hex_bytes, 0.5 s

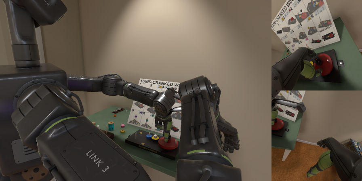R 213 296 441, -1 100 0, 84 1 54, 96, tips 15 -12 123, 21 106 124, 4 106 125, -13 107 122, -28 104 102. L 136 397 711, -1 100 -1, -19 -1 -98, 31, tips 14 -25 124, 23 -73 126, 6 -69 125, -10 -41 63, -22 -39 58. Base. Camera 1264, 0 24 97, 100 1 0

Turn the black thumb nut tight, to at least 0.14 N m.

7F68018048008008000008008008008008008008008008008008008008008008008BA6D77FD800800800B428008008008028068097FC80D80980080080D800800800800800800
